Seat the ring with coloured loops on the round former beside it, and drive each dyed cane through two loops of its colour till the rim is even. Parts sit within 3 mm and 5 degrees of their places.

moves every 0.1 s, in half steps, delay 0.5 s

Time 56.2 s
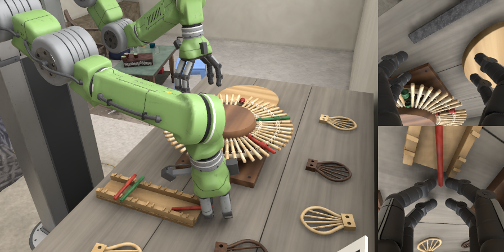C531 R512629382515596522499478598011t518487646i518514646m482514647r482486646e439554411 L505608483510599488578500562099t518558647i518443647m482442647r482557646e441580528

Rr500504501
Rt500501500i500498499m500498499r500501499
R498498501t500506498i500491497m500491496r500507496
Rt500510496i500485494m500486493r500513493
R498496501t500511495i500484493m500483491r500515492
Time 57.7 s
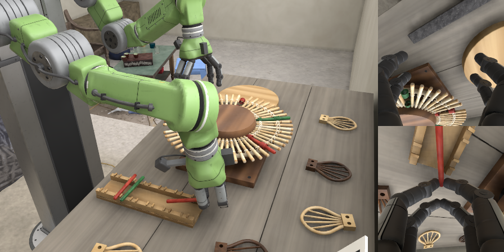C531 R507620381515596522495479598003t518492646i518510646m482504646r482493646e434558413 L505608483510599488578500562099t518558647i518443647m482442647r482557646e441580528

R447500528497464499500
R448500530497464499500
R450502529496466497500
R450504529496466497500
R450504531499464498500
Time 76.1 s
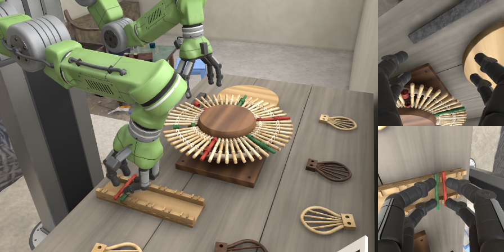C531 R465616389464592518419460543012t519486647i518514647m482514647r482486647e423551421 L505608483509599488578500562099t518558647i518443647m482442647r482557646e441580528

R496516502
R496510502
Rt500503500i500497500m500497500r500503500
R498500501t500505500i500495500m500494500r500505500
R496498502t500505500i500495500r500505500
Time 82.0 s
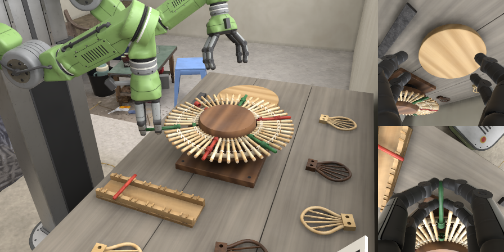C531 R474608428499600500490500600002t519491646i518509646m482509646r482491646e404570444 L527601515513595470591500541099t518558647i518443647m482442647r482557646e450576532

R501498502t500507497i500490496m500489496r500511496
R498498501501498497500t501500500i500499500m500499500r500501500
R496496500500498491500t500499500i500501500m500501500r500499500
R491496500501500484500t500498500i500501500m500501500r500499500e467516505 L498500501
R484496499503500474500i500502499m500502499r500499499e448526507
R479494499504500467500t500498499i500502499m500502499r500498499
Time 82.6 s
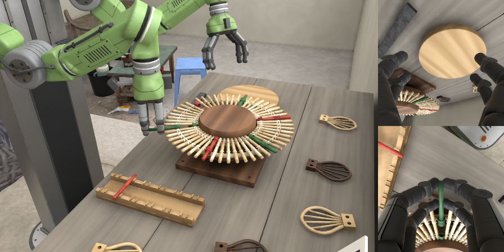C531 R475608428499600500490500600002t519491646i518509646m482509646r482491646e405570444 L528602515513595470591500541099t518558647i518443647m482442647r482557646e450576532

R476494501504502462500t499496500i500504500m500505500r500496500
R475496503504502462500
R473498513502500463500
R477496522503500465500
R491496518503500479500t500499500
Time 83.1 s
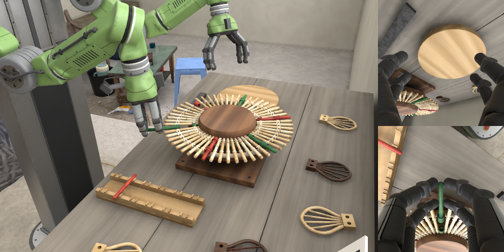C531 R474607428518598502489500599008t519488646i518512646m482511646r482488646e394577446 L528602515513595470591500541099t518558647i518443647m482442647r482557646e451577532

R504498509
R513500505
R516500501
R520500499
R522498500
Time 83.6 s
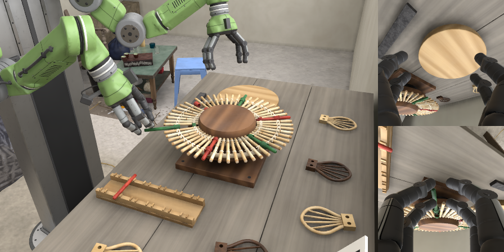C531 R469606431547588504490500600015t518485647i518515646m482516647r482485647e375584452 L528602515513595470591500541099t518558647i518443647m482442647r482557646e451577532

R528496502t499498501
R532498502
R534498501t498497501
R532500502
R532498502t498496502
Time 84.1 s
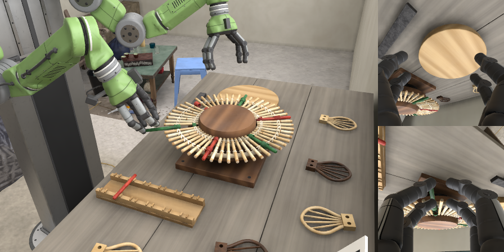C531 R473606431546588504491500600014t520486646i518515646m482516647r482485647e377584451 L528602515513595470591500541099t518558647i518443647m482442647r482557646e451577532

R530500503
R532498502t498496502
R532498502
R523500502
Rt497495502
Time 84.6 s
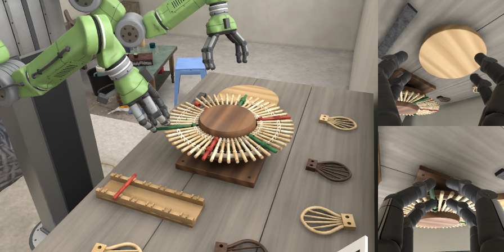C531 R480606432546589504491500600014t519485646i518515646m482516647r482485647e385584449 L527602515513595470591500541099t518558647i518443647m482442647r482557646e451577532

Rr500499500
Rt496494502r500498500
R514500502t496494503r500498501
R503500501
R487500500t495494503
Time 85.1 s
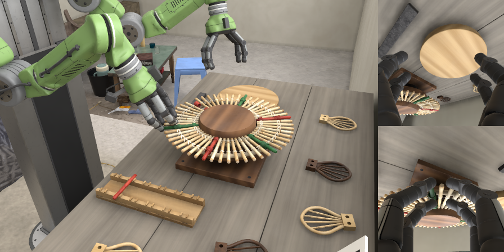C531 R484606432546589504492500600014t520486646i518515646m482516647r482485646e389584448 L527601515513595470591500541099t518558647i518443647m482442647r482557646e451577532

R468500493497496499500
R453498485496494500500
R446498475489486505500t502502498r500501499
R448498465480478510500t503504498
R456498464477474511500t503504498
R465502464479474512500
R471502463479472512500
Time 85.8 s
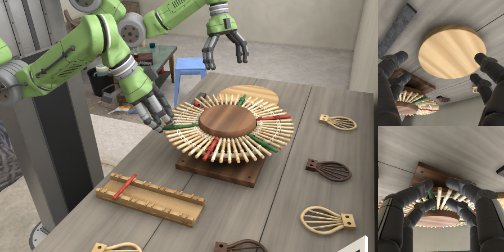C531 R479606431546589504490501599020t515480649i518515646m482516647r482483647e382584449 L528602515513595470591500541099t518558647i518443647m482442647r482557646e451577532

R474502464479472512500
R475504463482472513500
R475504461484470512500
R476504460484470512500
R478506459485470514500
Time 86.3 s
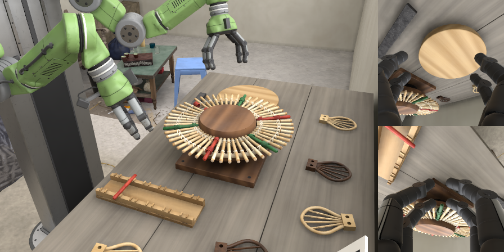C531 R467606422538592497468516593016t518484647i518515646m482516647r482484646e379581451 L528602515513595470591500541099t518558647i518443647m482442647r482557646e451577532

R481506460486468513500
R482508458488468512500
R483510455490468511500
R482514453492468511500
R485518454495470509500
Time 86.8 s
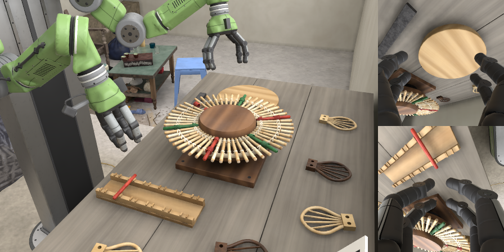C531 R461607411529595491441525577016t518484647i518515646m482516647r482484646e381579450 L528602515513595470591500541099t518558647i518443647m482442647r482557646e451577532

R490520461498474505500
R496520473497482504500
R499518485497488504500
hold
R498502501
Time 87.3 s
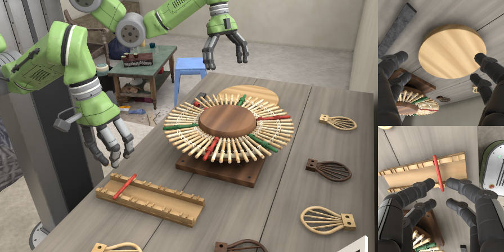C531 R456611399521597491418522553016t518484646i518515646m482516647r482484646e385577447 L528602515513595470591500541099t518558647i518443647m482442647r482557646e451577532

R498500501
hold
hold
hold
R504514500
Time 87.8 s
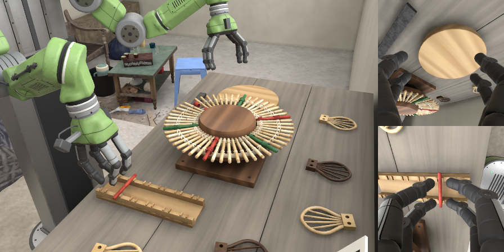C531 R455615393519598493411520542016t518484646i518515646m482516647r482484646e387577445 L528602515513595470591500541099t518558647i518443647m482442647r482557646e451577532

R511532499497502499500
R510540497
R507540497
R503528496
R502516499t500503500i500498500m500497500r500502500
R500506500t500505500i500496500m500495500r500504500
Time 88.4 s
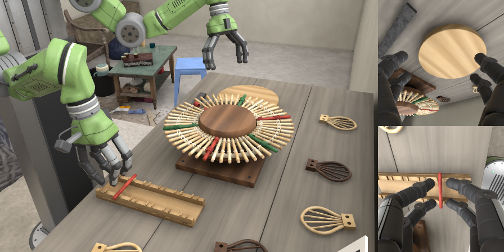C531 R456617393519598492411520542016t518484646i518515646m482516647r482484646e387578445 L528602515513595470591500541099t518558647i518443647m482442647r482557646e451577532

Ri500496500m500495500
R498500501t500505500i500496500m500495500r500504500
Rt500505500i500495500m500495500r500504500
Rt501500500m500499500r500504500
Ri500501500r500504500
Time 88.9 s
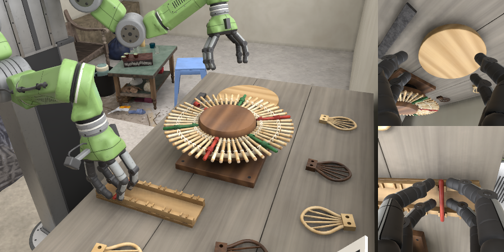C531 R458625392519598491412521542013t518485646i518515646m482514647r482485646e387580445 L528602515513595470591500541099t518558647i518443647m482442647r482557646e451577532

Rt500505498i500495498m500494497r500504498
Rt500510497i500490496m500487495r500509496
Rt500513495i500484493m500482492r500514493
R498498501r500514493
R495490504
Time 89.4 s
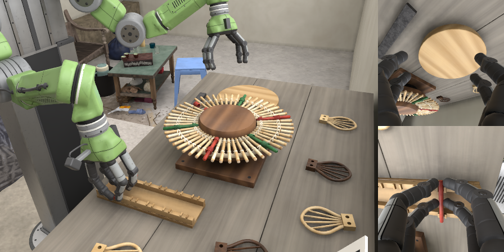C531 R458625392519598491412521542005t518490647i518511647m482510647r482489647e387580445 L528602515513595470591500541099t518558647i518443647m482442647r482557646e451577532

R494480510501500502500i500485493
R492468526505500511500
R490462545509502518500
R491462564511514523500
R494466579513530523500
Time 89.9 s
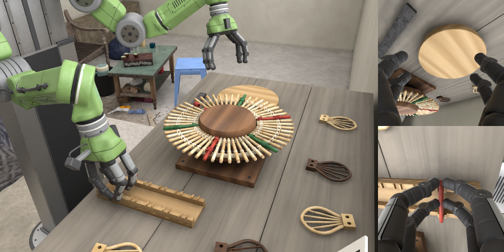C531 R458625393519598491412521542002t519491647i518509646m482509646r482491646e387580445 L528602515513595470591500541099t518558647i518443647m482442647r482557646e451577532

R497472586511542513500
R497478586504548505500
R499482580503550501500e479494517
R502486577501550497500e479492512
R504488573501552497500e480490510 Le500500500
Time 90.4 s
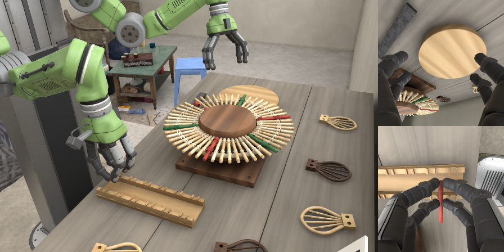C531 R456617404505600497413506550002t519491647i518509646m482509646r482491646e389574445 L528602515513595470591500541099t518558647i518443647m482442647r482557646e451577532

R506490568503552496500
R510492566503550496500
R510492566503550496500
R513492565503550496500
R514494562503550496500
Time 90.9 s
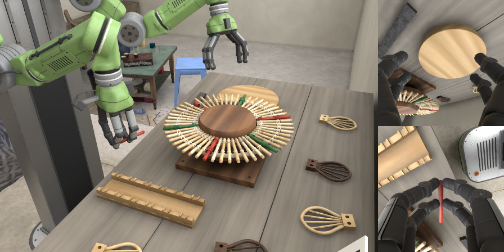C531 R456611426502600498444503583002t519491647i518509646m482509646r482491646e384572449 L528602515513595470591500541099t518558647i518443647m482442647r482557646e451576532

R518494560503550496500
R521494561504552498500
R525494561504552500500
R530494561504550500500t499511494i501484492m501485493r501514493
R533496559504550500500
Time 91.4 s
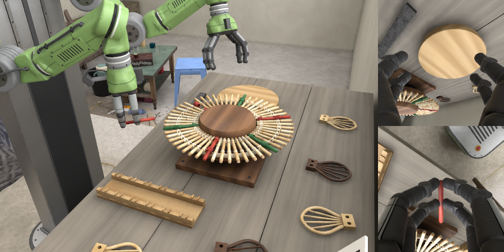C531 R460609444504600497489503599002t519491647i518509646m482509646r482491646e386575450 L528602515513595470591500541099t518558647i518443647m482442647r482557646e451576532

R538496560503550501500
R546496558503550501500
R551494555504550500500
R555496549504544500500
R552496539503536501500
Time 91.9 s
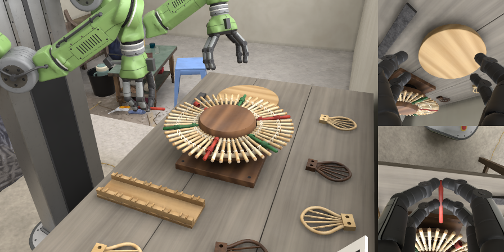C531 R467608461504600498537501593002t518492646i518509646m482509646r482491646e396576452 L528602515513595470591500541099t518558647i518443647m482442647r482557646e451576532

R540496527503526501500
R526498516503516501500
R512498506502508499500
hold
hold
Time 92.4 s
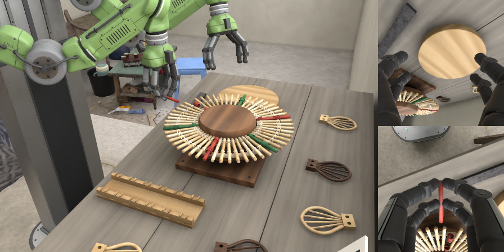C531 R480608475501600498571500570002t518491646i518509646m482509646r482491646e410574457 L528602515513595470591500541099t518558647i518443647m482442647r482557646e451576532

R497498499
hold
hold
R506498488502498499500t500514494i501481490m501481491r501518491
R511498477502496499500t500514493i501480489m501480490r501519490
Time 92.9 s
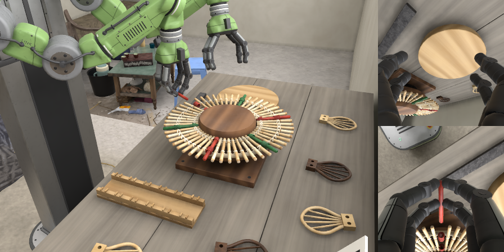C531 R486607479500600499581501559002t518491646i518509646m482509646r482491646e417573460 L528602515513595470591500541099t518558647i518443647m482442647r482557646e450576532

R517498470i501479489m501479490r501519490
R518498469i501480490m501480490r501519490
R516498472
R514498478
R510500480
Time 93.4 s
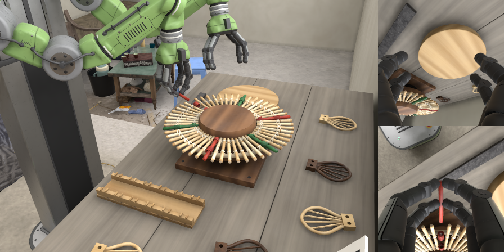C531 R488607477500600500580500560001t518491646i518509646m482508646r482491646e418573459 L528602515513595470591500541099t518558647i518443647m482442647r482557646e450576532

R508498480
R507498483
R508498485
R506498488
hold
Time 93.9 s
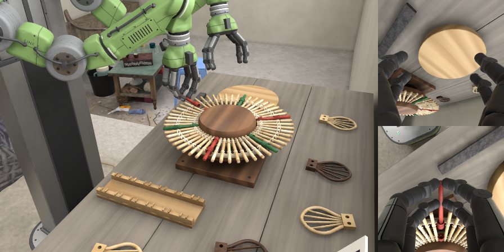C531 R493607470500600501579500561001t518491646i518509646m482508646r482491646e422572457 L528602515513595470591500541099t518558647i518443647m482442647r482557646e450576532

hold
R498500496t499511495i501484493m501484493r501515493
R497500499497500499500t500504499i500494498m500495498r500505498
R496498502493500495500t500499500i500501500m500501500r500499500
R493496503487502491500t500499500m500501500r500499500
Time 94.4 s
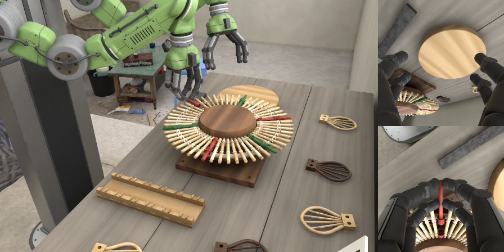C531 R494607468500600501579500561001t518492646i518509646m482508646r482491646e423571456 L528602515513595470591500541099t518558647i518443647m482442647r482557646e450576532

R489496510479502484500t500498500i500501500m500501500r500498500
R485494516473502480500t500498500i500502500m500502500r500498500
R485494520472502478500t500496499i500505499m500506499r500496500
R490496525472502478500t500496500i500504500m500505500
R498498528470502479500i500503500m500504500r500497500
R505498529473504480500
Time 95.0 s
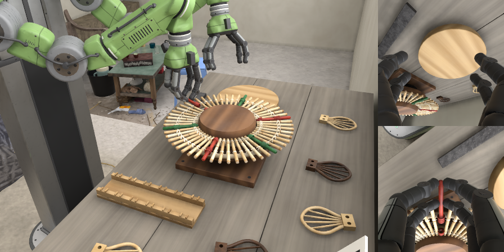C531 R494607469505600493580500560005t518489647i518511647m482510647r482490646e419574459 L528602515513595470591500541099t518558647i518443647m482442647r482557646e451576532

R508496516484502485500t500499500r500499501
R509496500r500499501
R507498488
R507500483500500500500
R509500482
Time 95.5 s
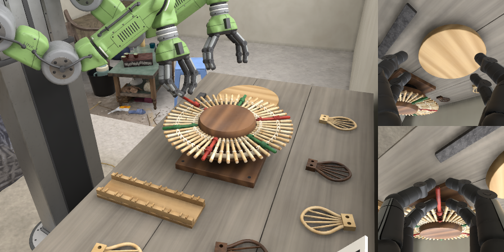C531 R493606474524591466581501559014t518485647i518515646m482515647r482485646e413578466 L528602515513595470591500541099t518558647i518443647m482442647r482557646e451576532

R510500480
R513500476
R516500472
R517498472t499498501
R516498472
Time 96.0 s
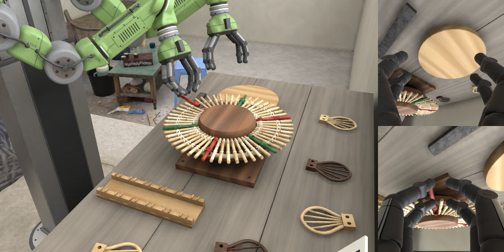C531 R495606474527588462581500558015t519484646i518515646m482516647r482484647e414578466 L528602515513595470591500541099t518558647i518443647m482442647r482557646e450576532

R516500472
R516500472t498497501
R517498472
R517500472
R512500479t498499501
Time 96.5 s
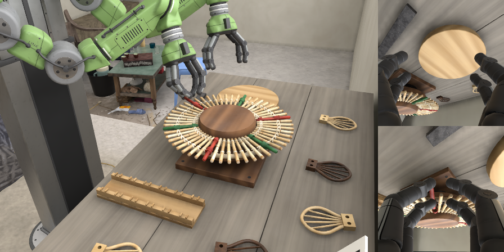C531 R499606468527589462582500558014t519485646i518515646m482516647r482484647e416578464 L528602515513595470591500541099t518558647i518443647m482442647r482557646e450576532

hold
hold
Rt497499501r500499500
R506500486r500498500
R501500497t496498501
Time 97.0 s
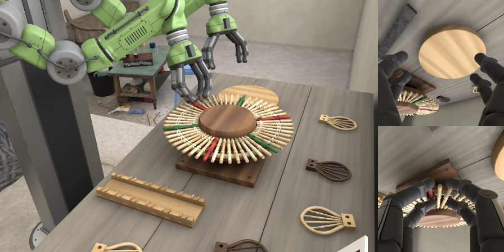C531 R502606464527589463582500558015t520484646i518515646m482516647r482485646e418577463 L527602515513594470591500541099t518558647i518443647m482442647r482557646e450576532

R494498510
R488496517
R483492524t498497501i500503500m500503500r500498500
R475480532504498503500t501492500i500509500m500508500r500492500
R472464534507500505500t502492499i500510500m500510500r500491500
R476456529513500509500t503494499
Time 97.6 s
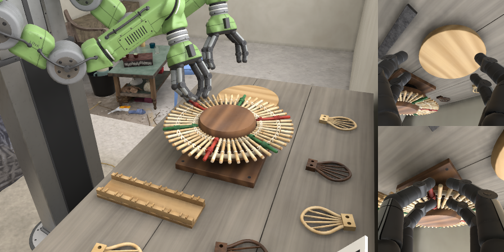C531 R502606465527589462582500558016t518483647i518515646m482516647r482484646e417577463 L528602515513595470591500541099t518558647i518443647m482442647r482557646e450576531

R482458522514500511500m500504500
R488466512511500508500
R492476506507500505500
R495486503
hold
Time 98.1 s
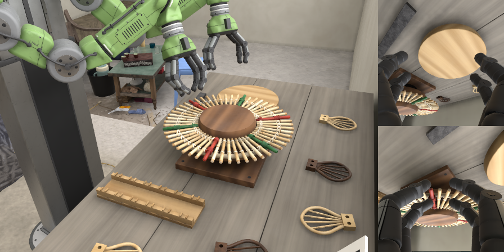C531 R498601471526590464581500558030t517476647i518522646m482522647r482478647e417576465 L528602515513595470591500541099t518558647i518443647m482442647r482557646e451576531

hold
hold
hold
hold
R497500499
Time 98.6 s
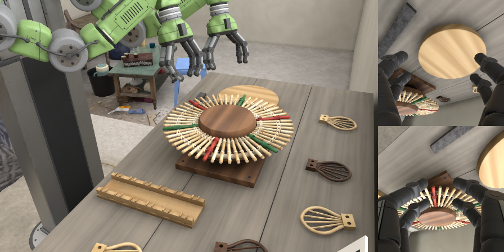C531 R495594475520594472581500558036t519474647i518526646m482526647r482474647e419570466 L528602515513595470591500541099t518558647i518443647m482442647r482557646e450576532

R496500497
hold
hold
hold
hold
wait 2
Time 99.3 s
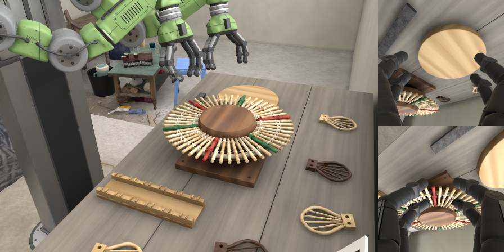C531 R495594475520594472581500558036t519474647i518526646m482526647r482474647e419570466 L528602515513595470591500541099t518558647i518443647m482442647r482557646e450576532

hold
hold
hold
hold
hold
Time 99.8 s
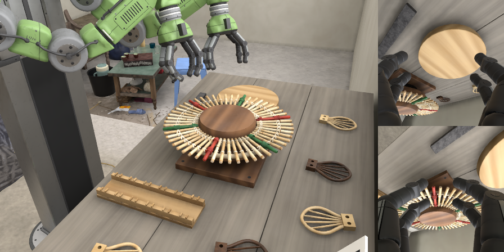C531 R495594475520594472581500558036t519474647i518526646m482526647r482474647e419570466 L528602515513595470591500541099t518558647i518443647m482442647r482557646e450576532

hold
hold
hold
hold
hold
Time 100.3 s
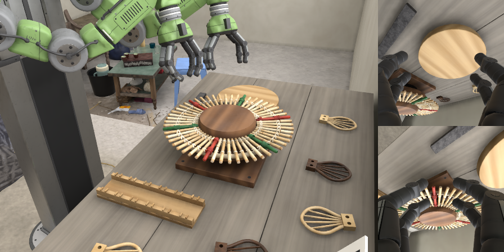C531 R495594475520594472581500558036t519474647i518526646m482526647r482474647e419570466 L528602515513595470591500541099t518558647i518443647m482442647r482557646e450576532

done
